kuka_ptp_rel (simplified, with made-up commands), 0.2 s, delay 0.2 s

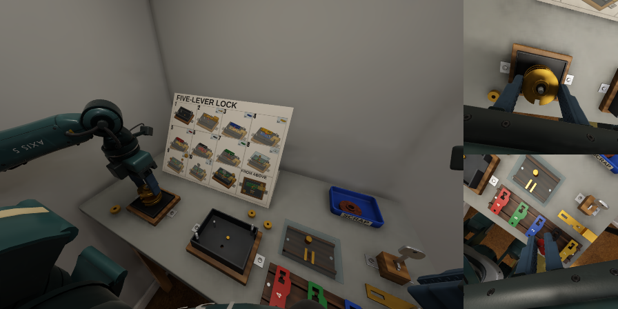R joints 119 56 -77 142 -60 90 -137, 254 -148 174, 14 14 -98, 74 -67 1, 12. L joints 92 99 -79 132 -82 94 -148, 295 378 79, 9 -6 -99, -4 -100 5, 55. Torso joints 314. Base. Head 24 34. Camera 110 36 400, 75 34 -57, 41 -91 0

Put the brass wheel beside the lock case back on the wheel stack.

R: PTP_REL {A1 -0.04, A2 -0.01, A3 -0.02, A4 0.01, A5 -0.05, A6 -0.01, A7 0.00}
R: GRIP(0.4)
L: PTP_REL {A1 0.28, A2 4.37, A3 -0.44, A4 3.48, A5 -2.72, A6 -5.08, A7 -0.42}
L: GRIP(45.9)
